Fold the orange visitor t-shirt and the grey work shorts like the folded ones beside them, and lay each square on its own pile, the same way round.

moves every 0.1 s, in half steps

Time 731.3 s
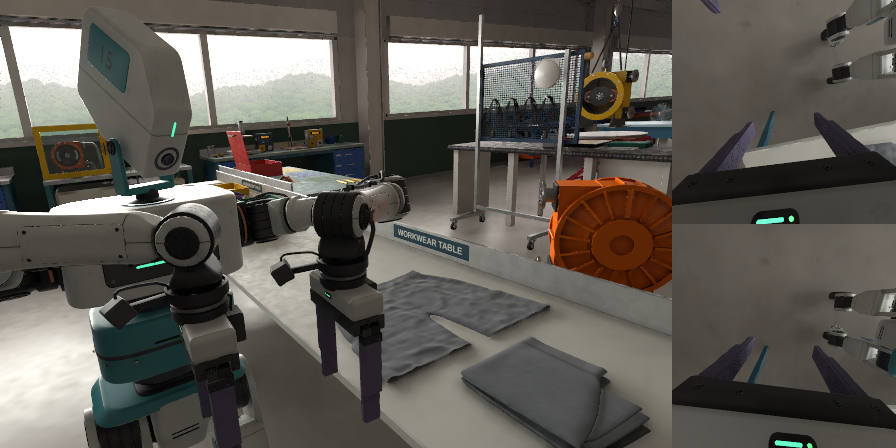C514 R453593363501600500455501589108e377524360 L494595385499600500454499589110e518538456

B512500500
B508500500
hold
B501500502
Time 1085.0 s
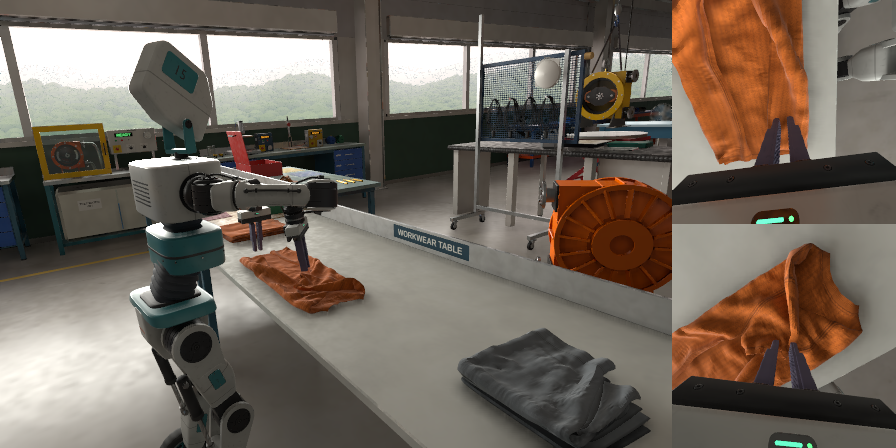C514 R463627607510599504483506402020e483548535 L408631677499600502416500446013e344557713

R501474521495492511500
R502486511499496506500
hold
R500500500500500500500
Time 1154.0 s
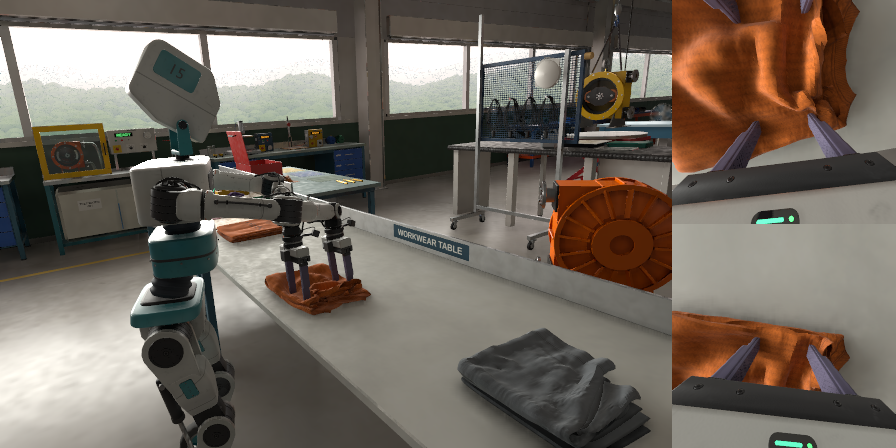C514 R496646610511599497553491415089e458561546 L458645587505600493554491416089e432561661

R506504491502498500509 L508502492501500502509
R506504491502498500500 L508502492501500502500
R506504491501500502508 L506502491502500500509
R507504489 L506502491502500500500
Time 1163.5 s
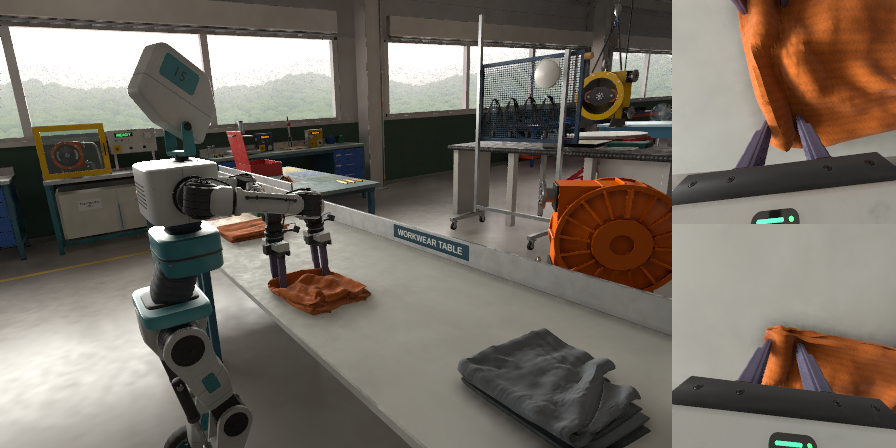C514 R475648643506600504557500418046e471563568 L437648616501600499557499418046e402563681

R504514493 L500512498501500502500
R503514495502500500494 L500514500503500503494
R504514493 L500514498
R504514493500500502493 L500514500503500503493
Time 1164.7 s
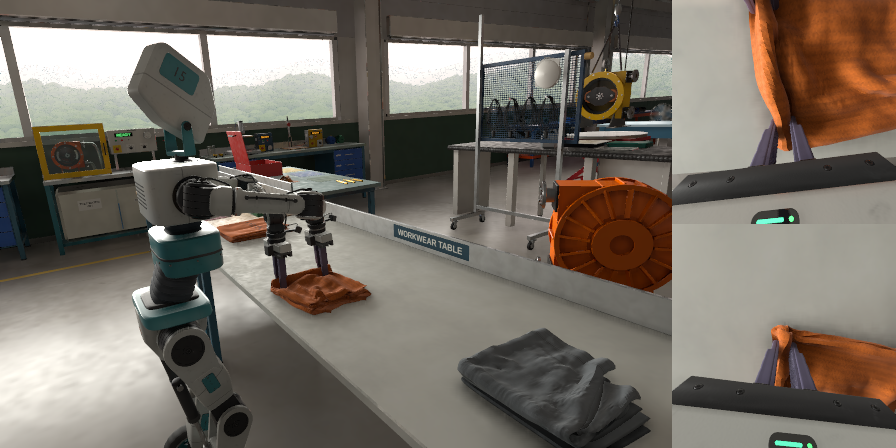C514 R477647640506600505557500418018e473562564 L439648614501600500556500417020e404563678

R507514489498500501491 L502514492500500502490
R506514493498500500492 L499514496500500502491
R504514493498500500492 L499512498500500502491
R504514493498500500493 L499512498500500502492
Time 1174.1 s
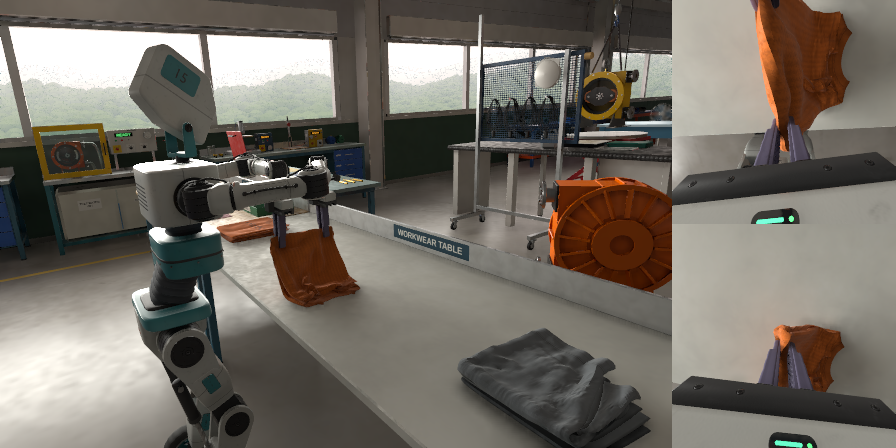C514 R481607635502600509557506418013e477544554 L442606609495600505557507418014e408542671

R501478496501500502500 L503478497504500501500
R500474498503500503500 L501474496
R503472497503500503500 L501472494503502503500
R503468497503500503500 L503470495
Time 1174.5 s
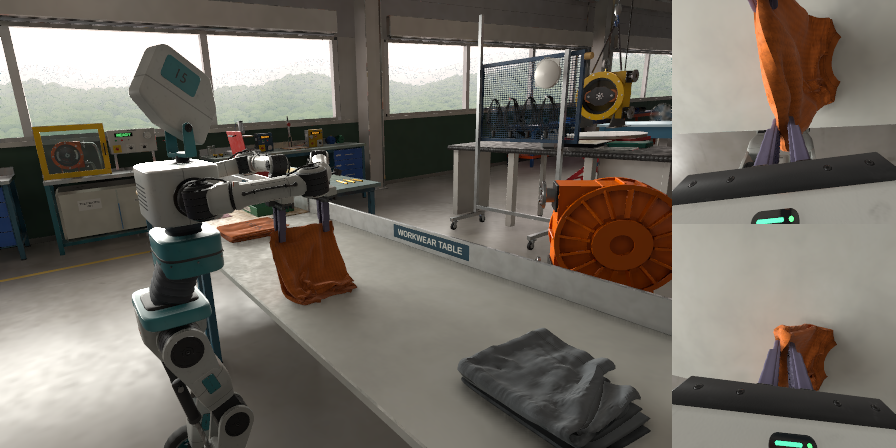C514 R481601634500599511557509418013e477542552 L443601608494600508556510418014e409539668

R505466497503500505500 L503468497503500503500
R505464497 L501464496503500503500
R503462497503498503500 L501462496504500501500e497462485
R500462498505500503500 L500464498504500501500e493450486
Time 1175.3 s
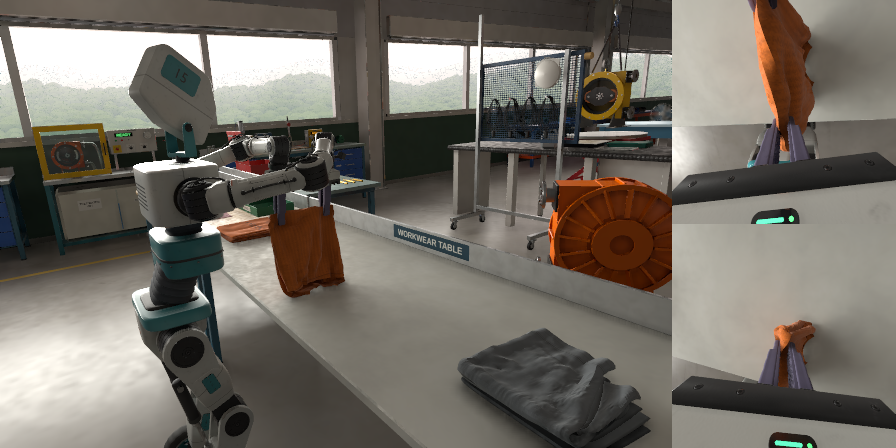C514 R482585633494598516555517418013e477537550 L443585607491599514554517418013e408524661

R500462498507502504500 L498462501505502503500e489456475
R500462498505502505500 L498462501507502504500e491466475
R502464499505502505500 L498464501507502506500e489468477
R500464500505502505500 L497464503505502505500e487464476
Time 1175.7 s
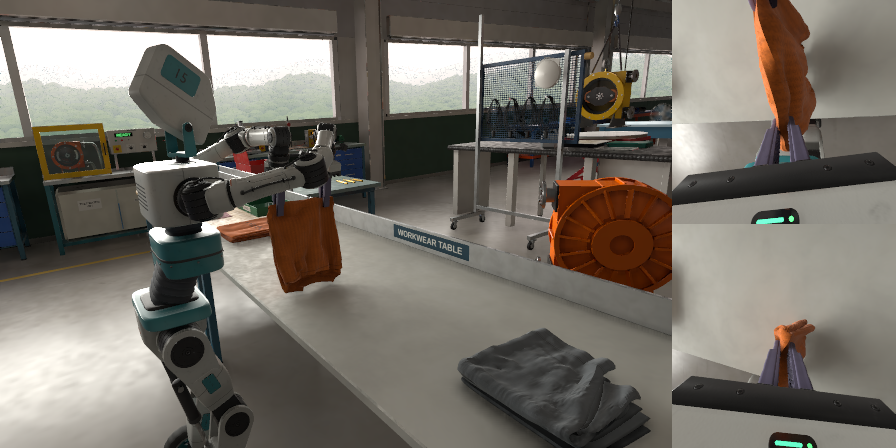C514 R482577633490597521553522419012e477534549 L443577608488598518552522418013e406515655

R500466500505504505500 L497466505505504503500e488470483
R498468501503504503500 L495468505505506503500e489478487
R498472501503504503500 L494472507e490480489
R498476501503504503500 L492476506503504503500e495490495
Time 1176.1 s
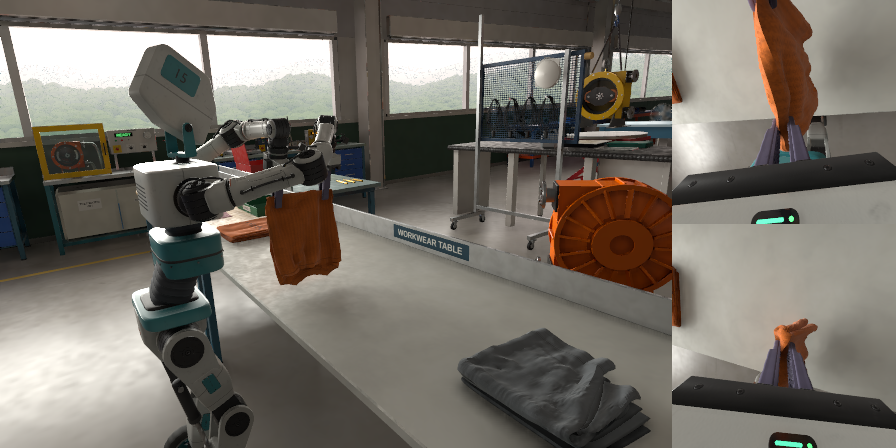C514 R482570633488597523550526418012e476532548 L442570609487597522549526417013e403510652

R500478502503504503500 L494478509503504503500e499498498
R500480502503504503500 L494482507503504503500e500500498
R499484504503504503500 L496484507504502501500
R500488502 L495488505504502501500
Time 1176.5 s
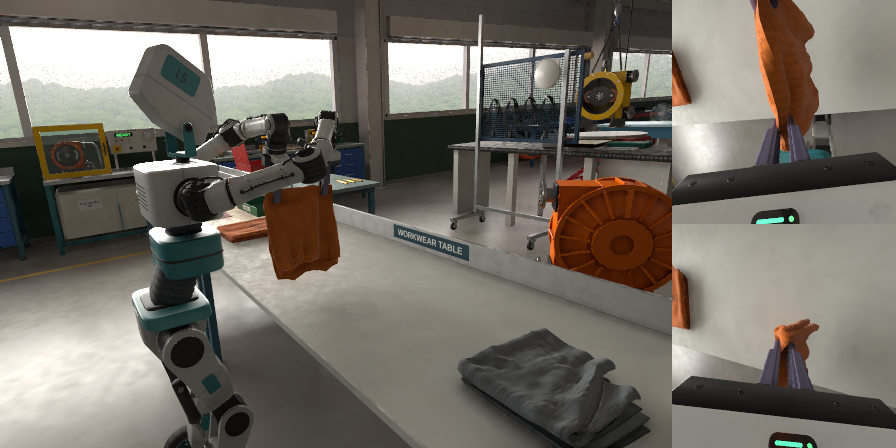C514 R481566633487596526547529417012e476530548 L441566611486596525547528416013e403509652

R500490502 L495490503
R500492502502502500500 L497492503
L499496504500502502500
R500498500
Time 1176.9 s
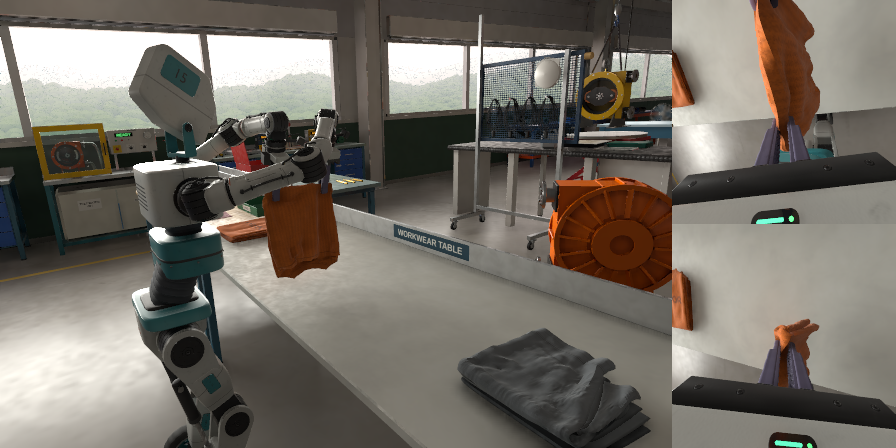C514 R481565634487596527547530417012e476530548 L440565611486596525546529416013e402508652

hold
hold
L498498500
hold
R500498500 L498498500
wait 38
L498498500
R500498500500502500500 L498498501502500500500
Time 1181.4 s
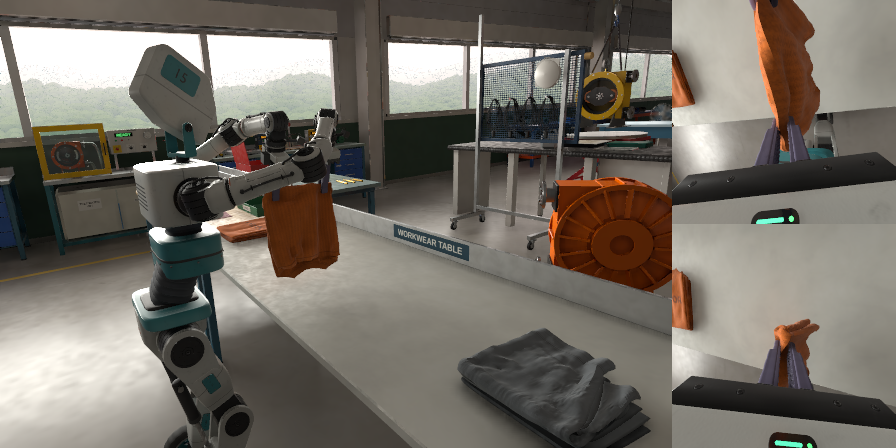C514 R481564634487596527547530417012e476530548 L440564611486596525546529416013e402508652

R500496500 L497496503502502500500
R500496500502504500500 L497496503502504500500e490486498
R498494500501506502500 L495494505502506500500e486480497
R498492500501506502500 L494494507502506500500e488482499
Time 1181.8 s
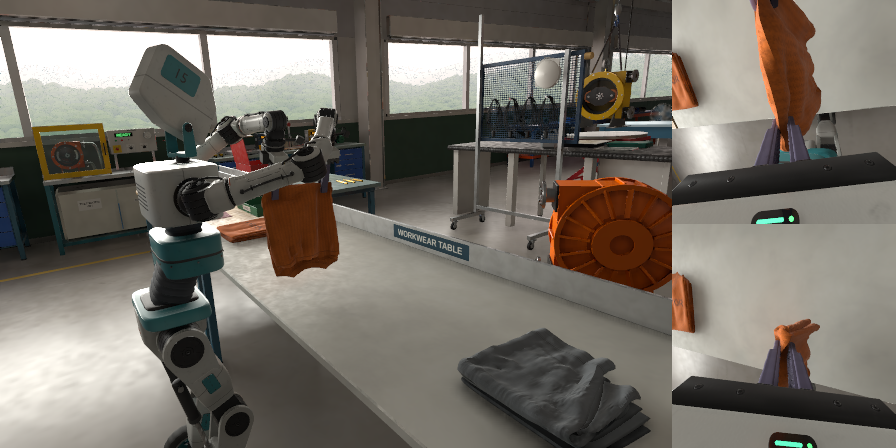C514 R481564633487595527544530415012e476529548 L439564612486595527543530415013e401506652

R498492500502506500500 L494492509502506500500e489484502
R498492500502508500500 L493490511501508502500e487484501
R499490498504510501500 L493490513503508503500e485482501
R499488498503510503500 L491490514504510501500e485482501
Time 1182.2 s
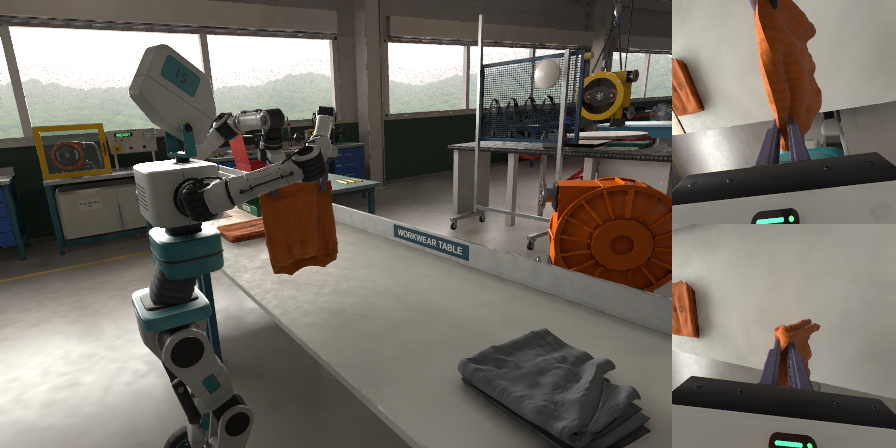C514 R480562633488595530539532414012e476529546 L438562615487595529538532413013e398502652

R499486498503512503500 L491486514504512501500e485482505
R498486500503512503500 L490486516503512503500e485482503
R497488497504514501500 L490486518505512503500e483480502
R497488497504516501500 L490488518506514501500e481482504
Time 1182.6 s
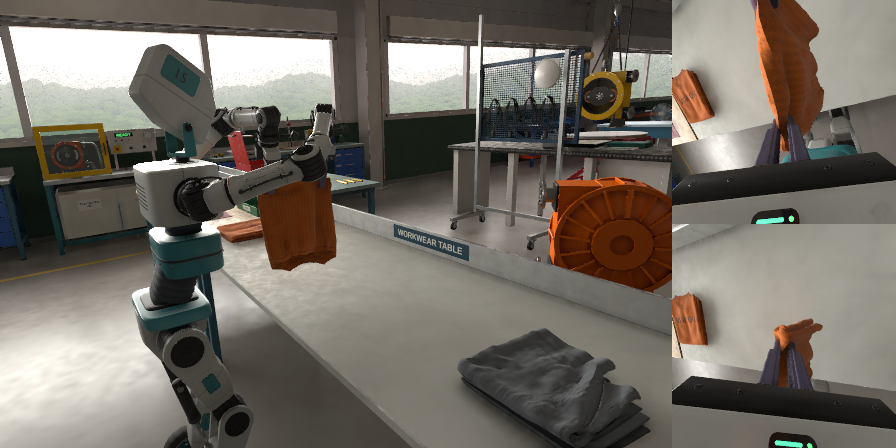C514 R480559633490594533530535411012e476528543 L436559618489594533530535411013e394498653

R497488497505516503500 L489488520506516501500e480482506
R497488497505516503500 L489488522506516501500e480480508
R497490497505518503500 L489490522506518501500e476478507
R495492495504520501500 L488492524505520503500e475482511
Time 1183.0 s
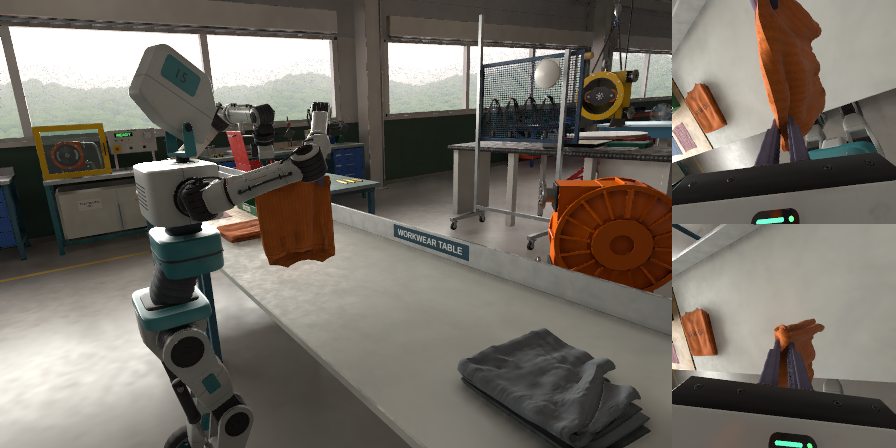C514 R479557632492592538518538409012e476528540 L433557623493592538518539410013e390493654

R495492495504520501500 L488492524504520501500e472480514
R495492495504520499500 L490492526504520501490e468476515
R493494494502520499500 L492494527504520501500e473482518
R493496494502522500500 L494494527502520500500e478492526
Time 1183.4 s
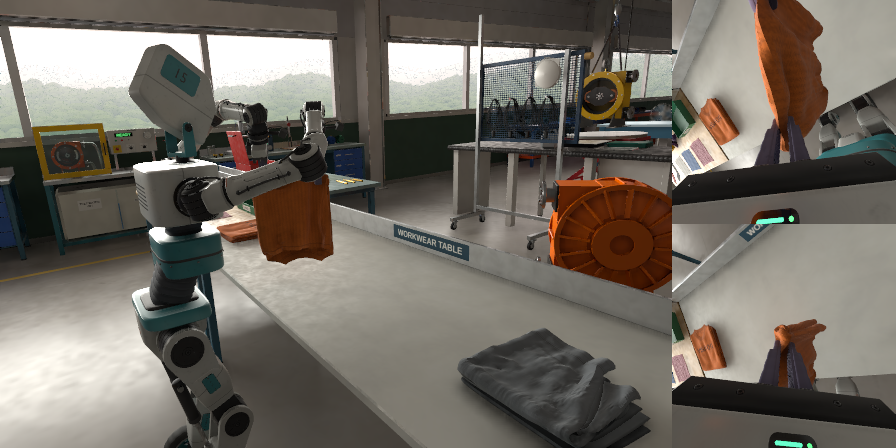C514 R478555631499591541504541409012e476527536 L431555628499591541504542409013e384489658

R495496495502522500500 L493494529502520500500
R493494494504520501500 L495494530504522501500
R493494494504520499500 L496496528504522501500
R494496492502522499500 L498496528504520501500
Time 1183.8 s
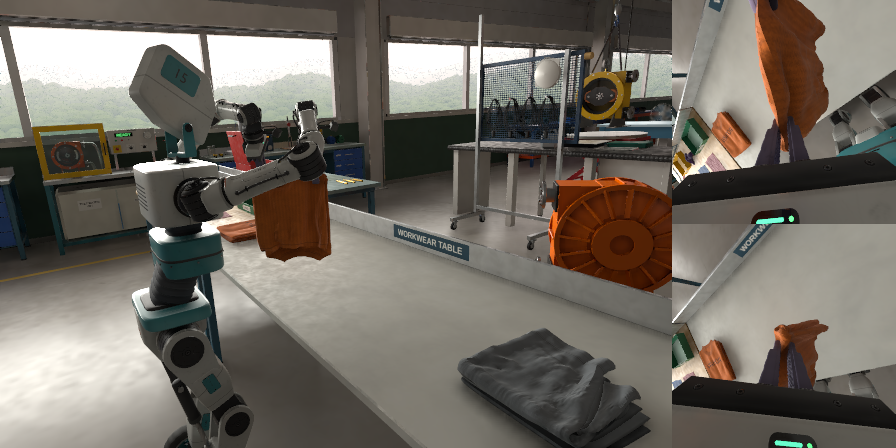C514 R476554630506590543490543410012e475526533 L430554635506590543490543410012e379489664

R494496492502522500500 L499496529504520501500
R493496494502520500500 L499496529504522501500
R493498494502520500500 L502496527502522499500
R493498494504522501500 L502496527502520499500
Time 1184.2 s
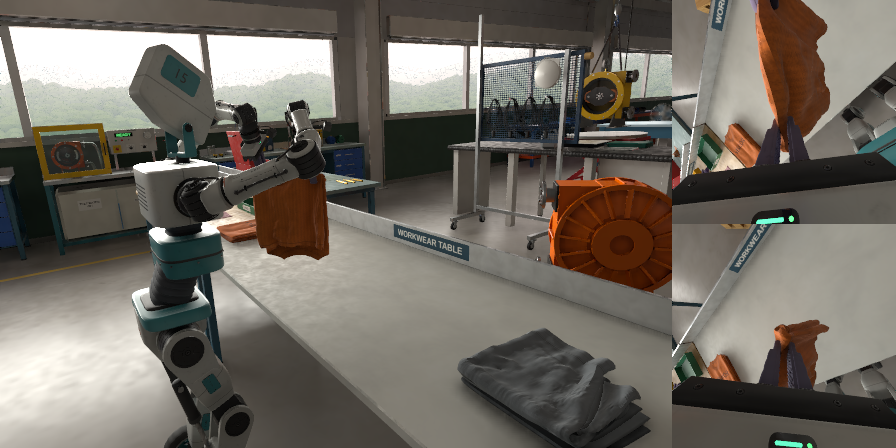C514 R475554628513590543476544414012e475524531 L430553641513589543476545414012e376490671

R493498494504520499500 L502498525504520501500
R493498494502520499500 L505500524504522501500
R495498495502522500500 L505500524502522500500
R495498497500522500500 L505498524502520500500
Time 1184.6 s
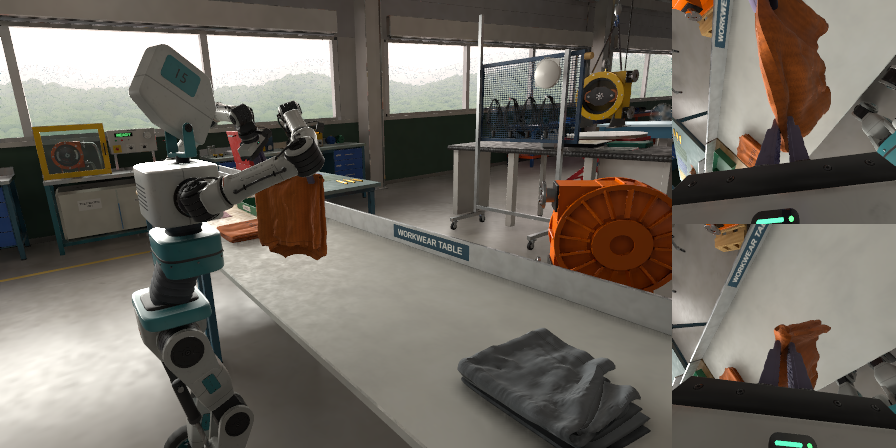C514 R473553627520588542462547420012e474522530 L431553646520588542463547420012e372491678

R492500498500520500500 L507498524502520500500e480506526
R492500498500520500500e492480506 L507500522502522500500
R495500497500522500500 L509500523500522500500
R494498499500522500500 L509500523500522500500
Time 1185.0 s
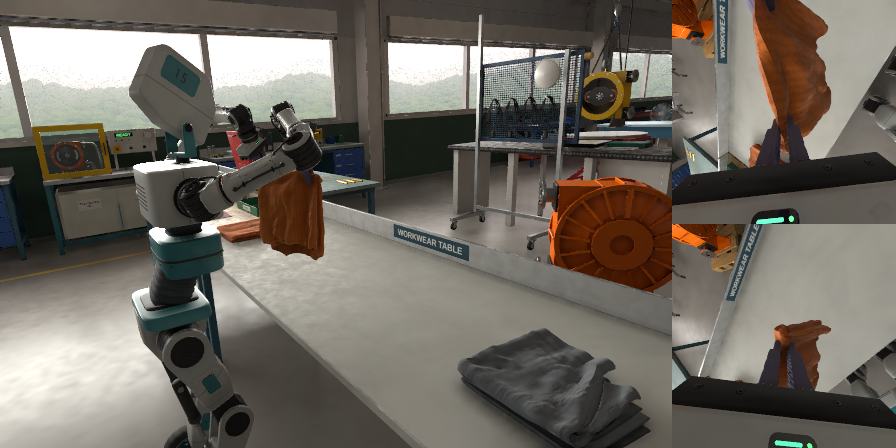C514 R472553627526588539450547427012e472518532 L433553651526588539451547427012e368494684

R492500498500522500500 L513500526500522500500
R492500498500522500500 L513498526500520500500
R492500500500522500500 L513500524500520500500
R492500500500520500500 L515500524502522500500
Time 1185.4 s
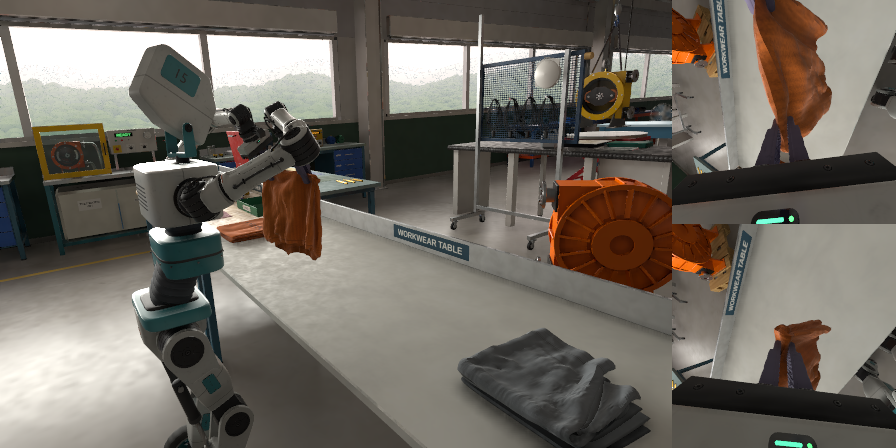C514 R470553626532588534439547436012e471515536 L436553657533588534440547436012e365498691

R492500500500520500500 L515500524502522500500
R493498503500520500500 L517498523500520500500
R493498503500520500500 L517498523500518500500
R493500503500520500500 L515500522502518500500
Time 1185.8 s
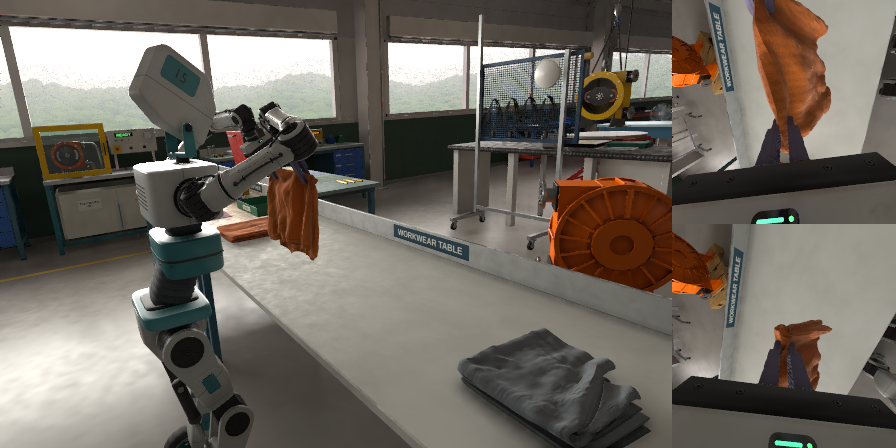C514 R469553627537588528430547446012e470512540 L439553662537588529431547446012e362502696

R494500501500518500500 L516500520502518500500
R494500501500516500500 L517498516500516500500
R494500501500514500500 L515500516500514500500
R495500503500514500500 L513500515500514500500
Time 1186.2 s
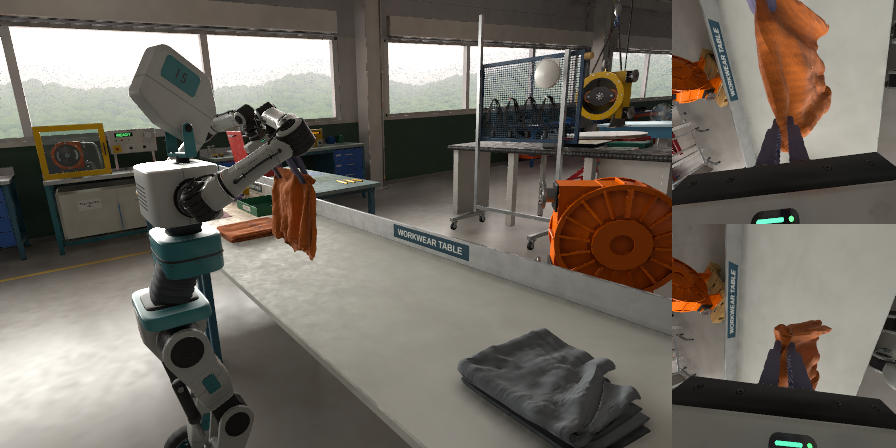C514 R467553627540588523424547455012e468510544 L443553666540588525424547455012e361506700

R495500503500512500500 L513500513500514500500
R496500501500512500500 L512500511500512500500
R496498501500510500500 L512498511500510500500
R496498501502508500500 L510498509502510500500
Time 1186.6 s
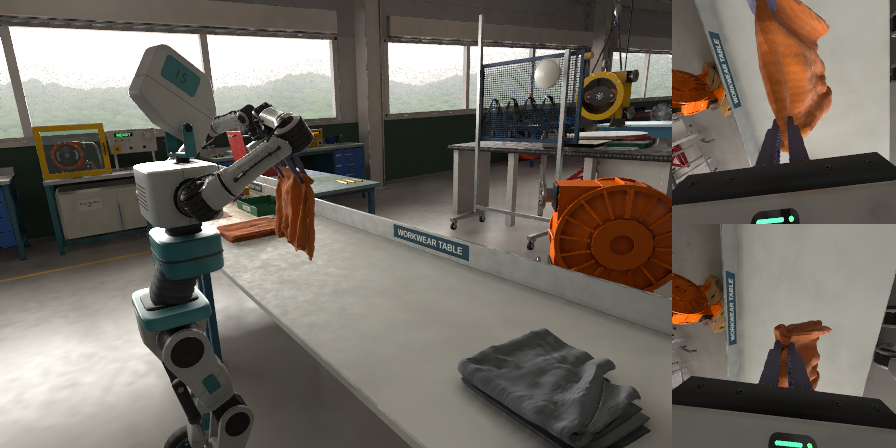C514 R466553628542588520421547461012e467508547 L445553669542588521421547461012e360509702

R496500501502508500500 L508500508502508500500
R498500500500508500500 L507500506500506498500
R498500500500506500500 L507500506500506500500
R498500501500504500500 L505500505500506500500
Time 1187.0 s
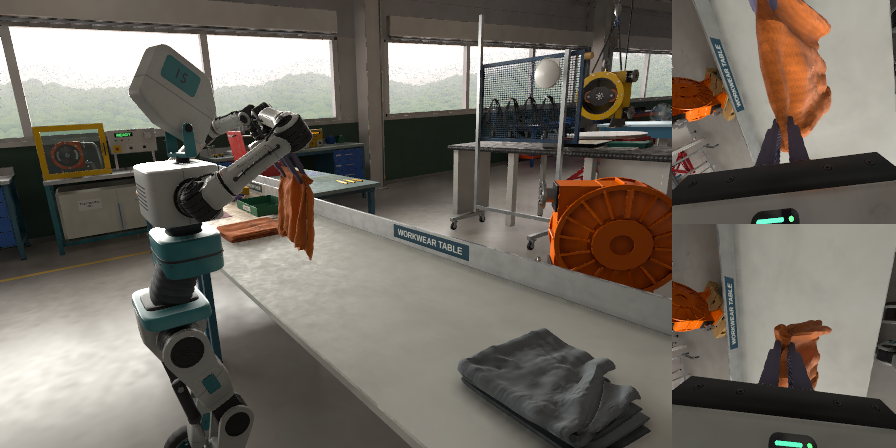C514 R466553628543588518419547466012e466508548 L447553670543588519419547466012e360510703

R500500500500504500500
L501500502
hold
L500500500
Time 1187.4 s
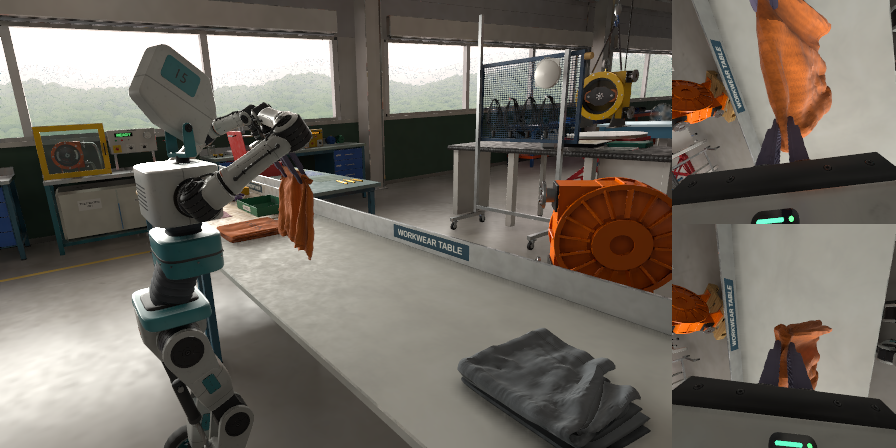C514 R466553628543588517418547467012e466508549 L448553671544588518419547466012e360511703

hold
hold
hold
hold
L502500500
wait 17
B500500502
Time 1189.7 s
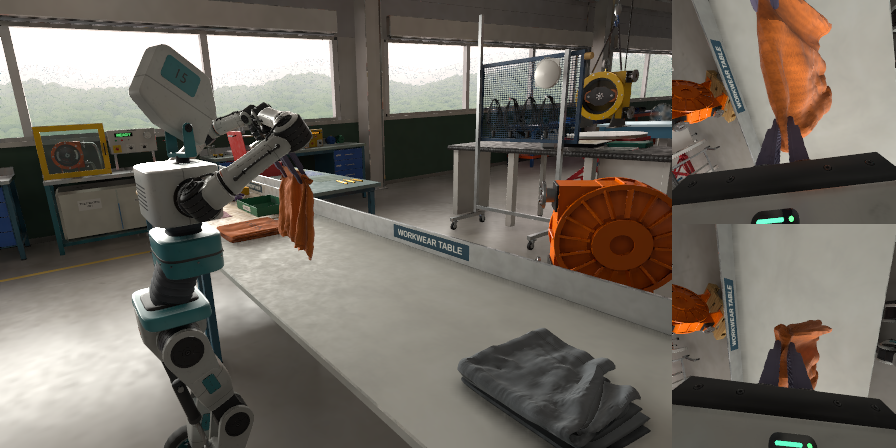C514 R466553628543588517418547467012e466508548 L448553671544588518419547466012e360510703

B500500507
B500500514
B500500522
R498500501 L498500501 B500500528
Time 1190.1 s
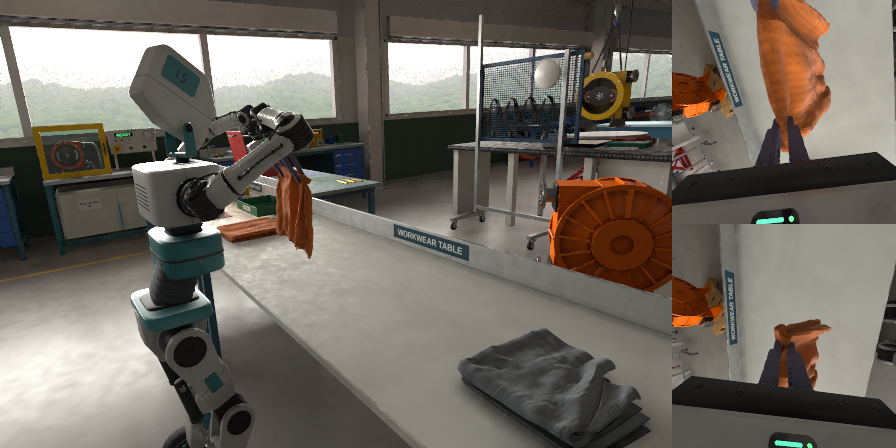C514 R463553633542588520420547463012e467508553 L443553675543588520421547462012e355510703

B500500534
B500500541
R500498502 B500500547
B499500552
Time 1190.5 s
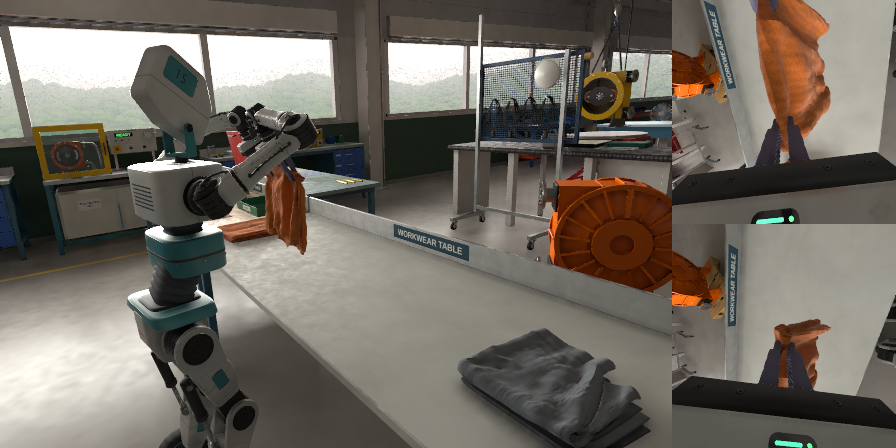C514 R455553647539588525425547453012e470507567 L430553685540588526426547452012e340511702

L498500501 B499500557
B500500562
B500500567
B500500571
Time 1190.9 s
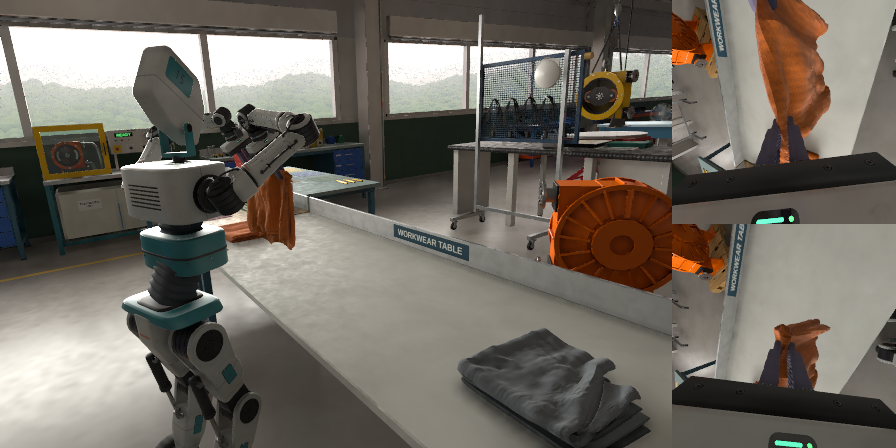C514 R441553664534588532436547439012e470507588 L408553697534588533436547439012e318511696

R498500500 B500500574
B499500577
B499500579
B500500581
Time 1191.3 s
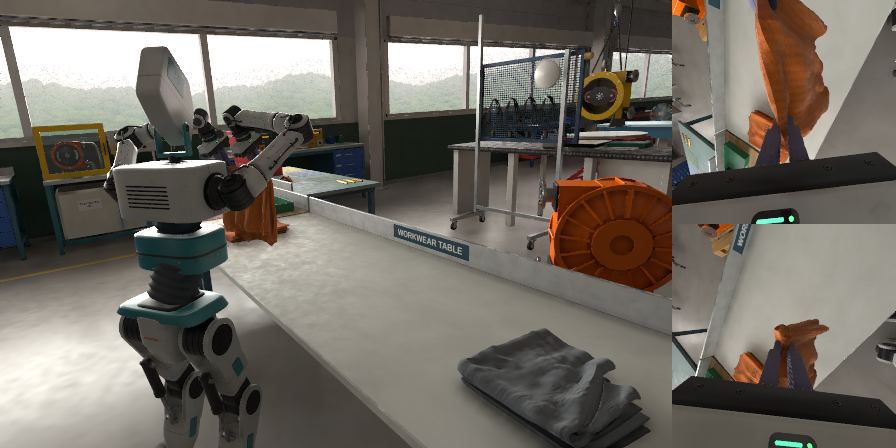C514 R418553681525588539452547426012e466507613 L379553706525588540453548426012e292511683

B500500583
B500500584
L498498500 B499500584
L498498500 B499500583
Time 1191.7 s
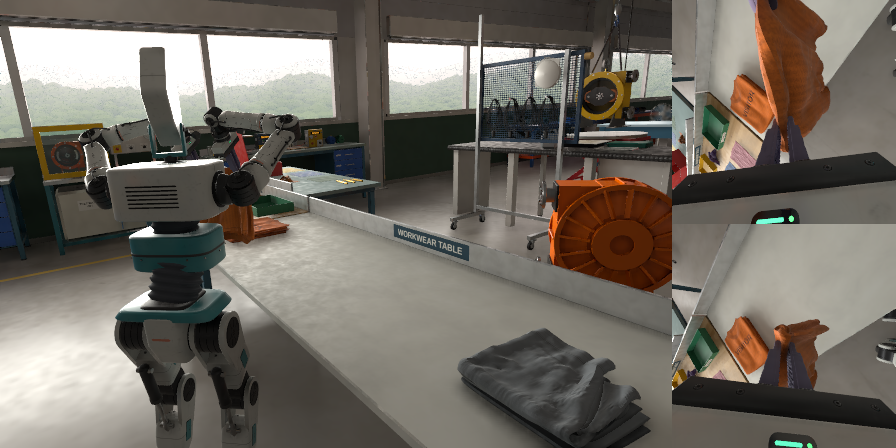C514 R391553693515588544472547416012e454507639 L347553707514588545473547416012e268511663

B500500582
B500500581
R500500500500498500500 B500500579
B499500576
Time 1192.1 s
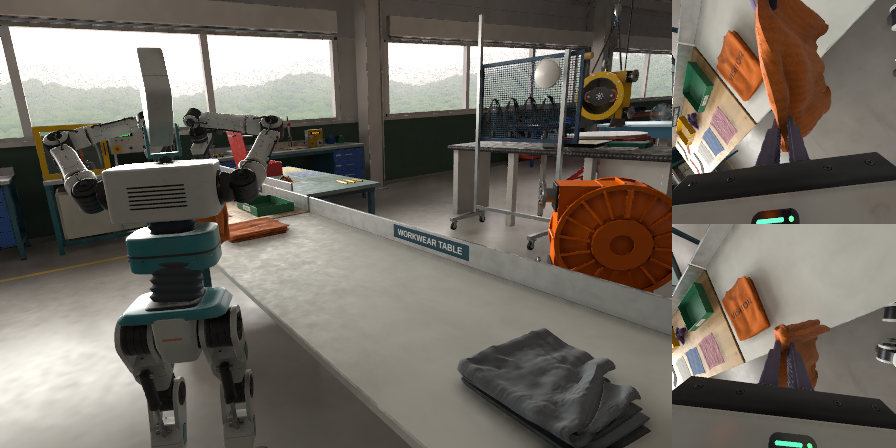C514 R363553697503588547494547412012e437507661 L316553700503588547494547412012e251511638

B499500573
B500500569
B500500565
B500500561
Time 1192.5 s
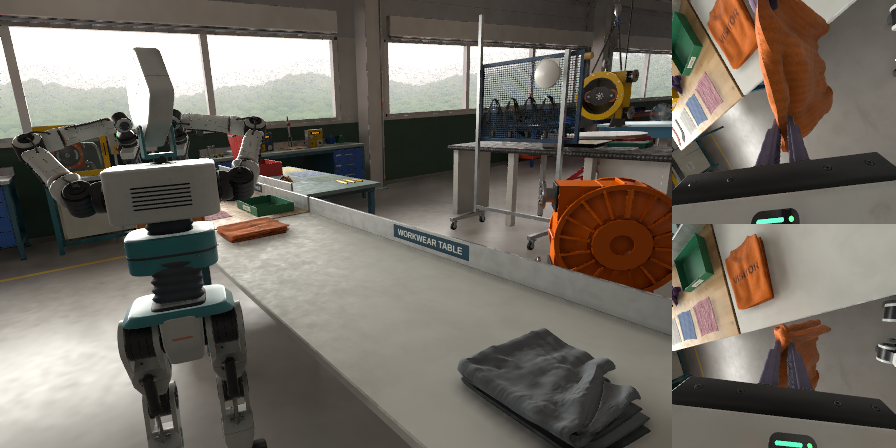C514 R338553695493588546513547412012e418507676 L293553689493588547513547413012e241511613

B500500556
R502498500 L502500500 B500500550
B499500544
B499500538
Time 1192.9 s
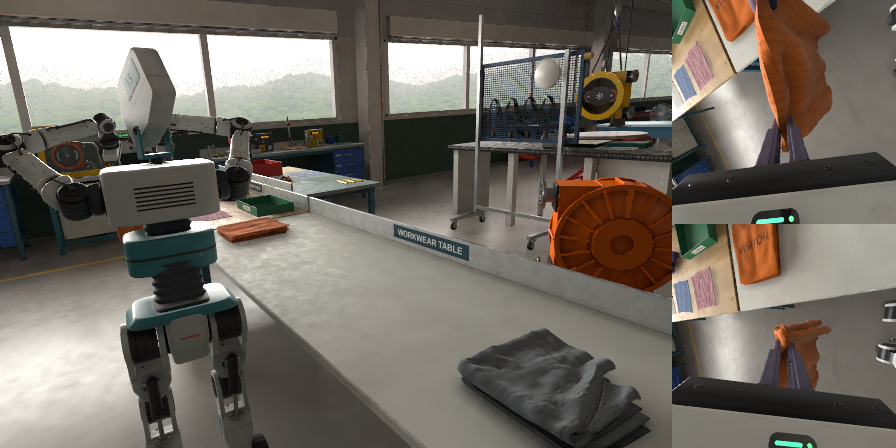C514 R322553691487588545526547415012e403507684 L278553678486588545525547416012e238511595

R502500499 B500500532
B500500526
B500500520
B500500513
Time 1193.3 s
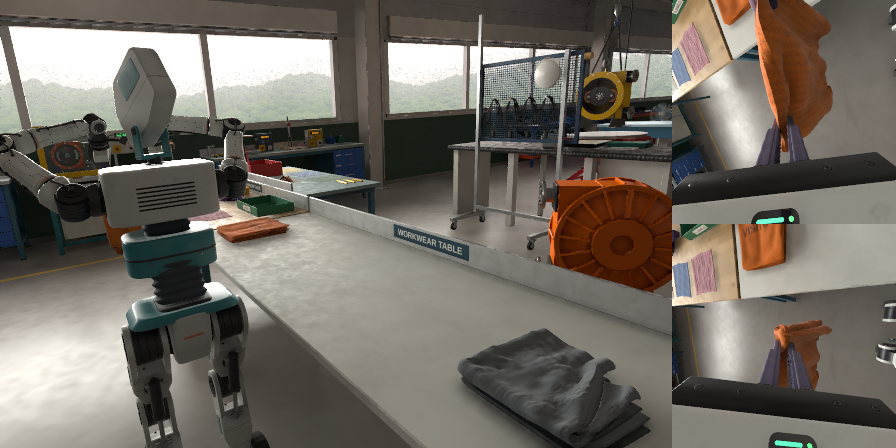C514 R314553688483588544532547417012e394508687 L271553671483588544532547418012e237511584

R502498500 L502498500
B503500501
B508500499
B515500500
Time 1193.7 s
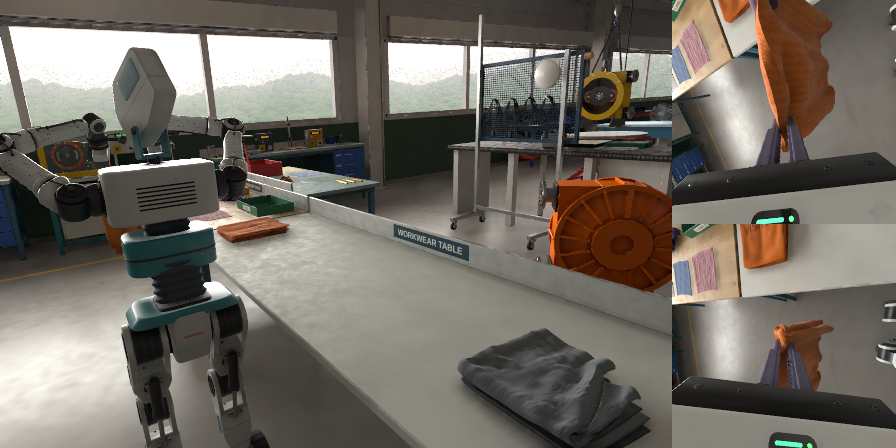C514 R313553690483588544532547418012e393508689 L270553673482588544532548418012e237511585

B522500500
B529500500
R500502502 B535500500
B541500500
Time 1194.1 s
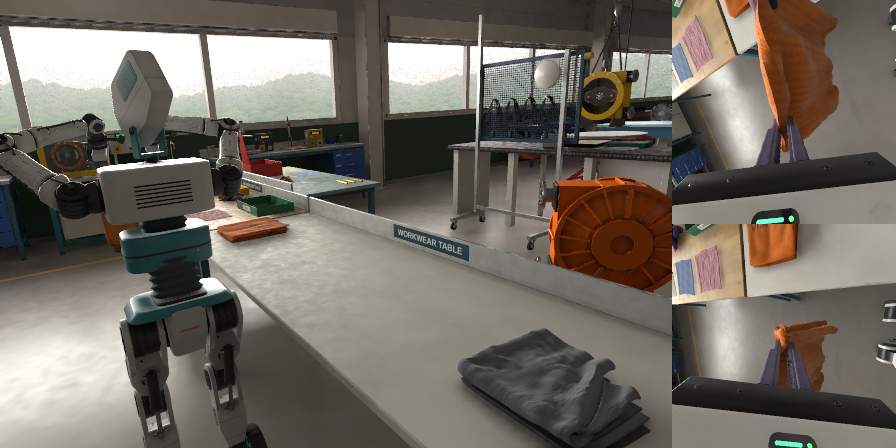C514 R306553701483588544532547418012e386508699 L263553684482588544532548418012e230511595

B546500500
B551500501
B556500501
B560500500
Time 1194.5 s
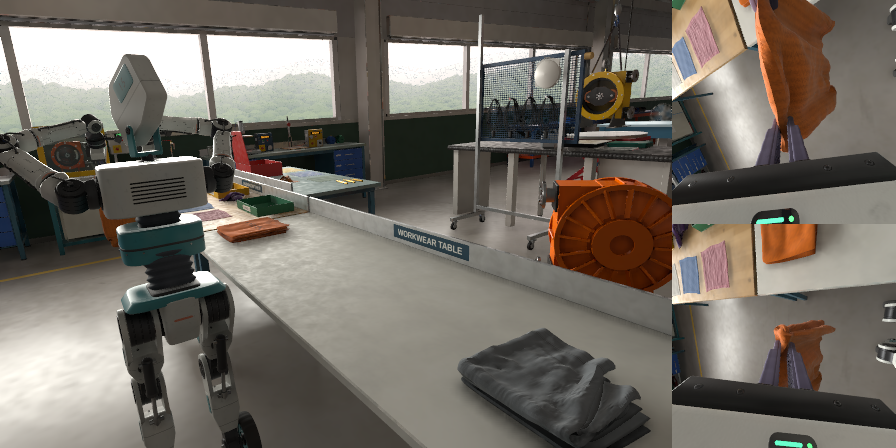C514 R294553721483588544532547418012e375508718 L251553704482588544532548418012e219511614

B564500500
B566500500
B568500500
B570500500
